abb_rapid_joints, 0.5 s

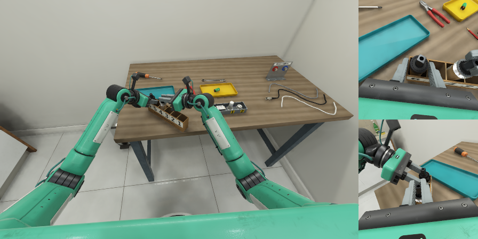R joints 29 7 -25 101 -125 55 -28, 661 42 133, 49 83 -26, 86 -51 -1, 13. L joints 37 21 -29 97 -135 68 -8, 716 105 76, 57 -51 -64, -67 -74 0, 43. Torso joints 583. Camera 134 -4 572, 66 -4 -75, -6 -100 0
T_ROB_R: MoveAbsJ [29.0,7.5,-25.4,100.7,-125.0,54.8,-28.2], vmax, fine, tool0;
T_ROB_R: g_MoveTo 12.5;
T_ROB_L: MoveAbsJ [36.9,21.4,-29.1,96.9,-135.2,68.4,-8.0], vmax, fine, tool0;
T_ROB_L: g_MoveTo 42.9;
Set_torso [583.4];

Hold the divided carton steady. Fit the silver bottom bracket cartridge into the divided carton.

T_ROB_R: MoveAbsJ [28.1,7.7,-25.7,100.0,-124.4,53.5,-29.6], vmax, fine, tool0;
T_ROB_R: g_MoveTo 0.0;
T_ROB_L: g_MoveTo 36.8;
